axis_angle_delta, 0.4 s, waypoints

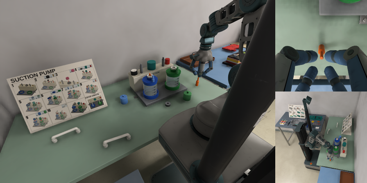R 383 -282 99, 0 0 -100, 71 -70 0, 26, tips 0 -22 158, 23 0 157, 0 22 158, -23 0 158. Base. Camera -130 376 534, 75 -30 -59, -43 -90 -9

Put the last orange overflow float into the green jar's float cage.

position: 0.2 0.0 -2.6; rotation: -0.10 0.15 -0.98 0.5; gripper: 0.9; thumb: 0.0 0.9 0.0; index: -0.9 0.0 0.0; middle: 0.0 -0.9 0.0; ring: 0.9 0.0 0.0
base: 0.0 0.0 0.0
